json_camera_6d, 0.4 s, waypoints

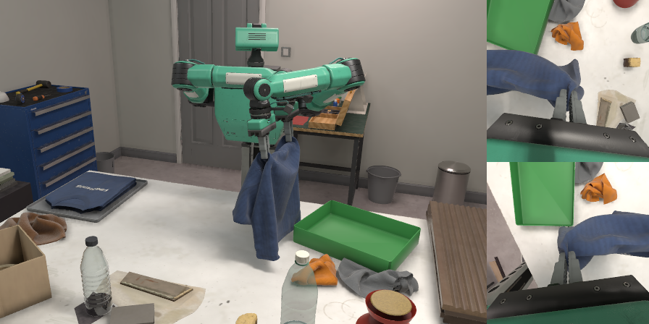R 165 -87 1618, 12 95 29, -46 31 -83, 4. L 70 -25 1445, 12 95 28, -46 31 -83, 6. Base. Camera 1687, 2 -94 -35
{"right": {"position": [0.165, -0.087, 1.618], "rotation": [0.879, 0.030, -0.476, -0.461, 0.310, -0.832], "gripper": 0.004}, "left": {"position": [0.070, -0.025, 1.445], "rotation": [0.879, 0.029, -0.475, -0.460, 0.308, -0.833], "gripper": 0.006}, "base": [0.000, 0.000, 0.000]}

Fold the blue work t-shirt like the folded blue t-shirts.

{"right": {"position": [0.163, -0.088, 1.618], "rotation": [0.878, 0.031, -0.477, -0.462, 0.309, -0.831], "gripper": 0.001}, "left": {"position": [0.068, -0.025, 1.444], "rotation": [0.880, 0.029, -0.475, -0.460, 0.308, -0.833], "gripper": 0.007}, "base": [0.000, 0.000, 0.001]}
